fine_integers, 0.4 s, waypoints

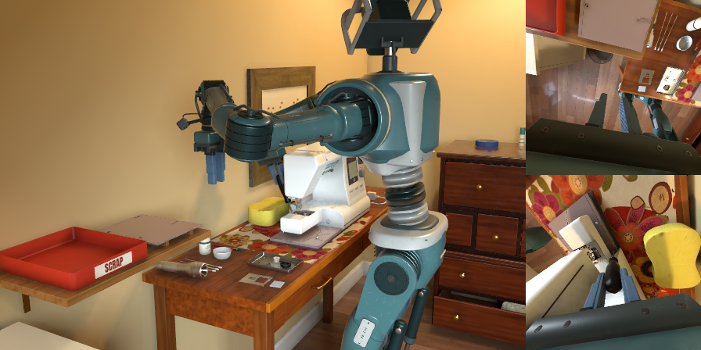R 512 -296 949, -29 -14 -95, 94 -24 -25, 25. L 357 328 1098, 0 0 -100, -1 -100 0, 23. Base. Camera -393 1389 1382, 49 -85 -21, -87 -50 -2
51181,-29550,94938,-23716,-18910,4941,2529,35677,32850,109791,-31401,99,-38,2331,0,0,0

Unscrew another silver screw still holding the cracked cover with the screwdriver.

51056,-29634,94729,-29122,-11515,5174,26,35665,32826,109800,-31403,97,-41,2330,-5,0,0
